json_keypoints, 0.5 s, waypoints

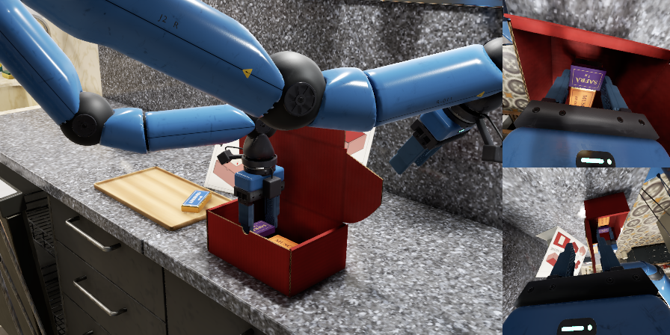R 667 -264 259, -7 61 -79, -99 -14 -1, 45. L 551 8 59, 0 0 -100, 99 16 0, 58. Base. Camera -51 -875 576, 52 78 -34, 83 -55 0
{"right": {"points": [675.7, -337.1, 353.1, 699.1, -259.2, 259.0, 634.9, -268.1, 258.1]}, "left": {"points": [551.7, 8.3, 178.9, 589.6, 14.5, 58.8, 513.0, 2.4, 59.0]}, "base": [0.0, 0.0, 0.000]}

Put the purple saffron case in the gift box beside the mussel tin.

{"right": {"points": [675.5, -337.1, 353.1, 698.9, -259.2, 259.1, 634.7, -268.1, 258.1]}, "left": {"points": [551.3, 8.1, 156.7, 597.7, 15.5, 36.6, 504.3, 0.8, 36.8]}}
